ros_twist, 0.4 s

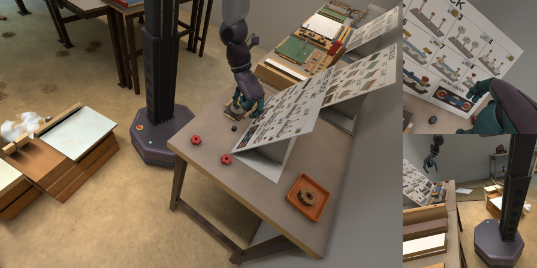R 558 -74 975, 0 0 -100, 98 18 0, 58, tips 15 11 125, 24 84 125, 6 84 125, -10 40 66, -21 39 60. Base. Camera 794 -542 1412, -40 48 -78, 61 77 17

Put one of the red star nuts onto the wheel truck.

twist: {linear: {x: 0.125, y: -0.157, z: -0.057}, angular: {x: 0.00, y: 0.01, z: 0.20}}
gripper: {position: 0.054}
thumb: {thumb_x: 0.000, thumb_y: -0.001, thumb_z: 0.000}
index: {index_x: 0.000, index_y: -0.004, index_z: 0.000}
middle: {middle_x: 0.001, middle_y: -0.005, middle_z: 0.000}
ring: {ring_x: 0.000, ring_y: 0.000, ring_z: 0.000}
little: {little_x: 0.000, little_y: 0.000, little_z: 0.000}
cmd_vel: {linear: {x: 0.000, y: 0.000}, angular: {z: 0.000}}
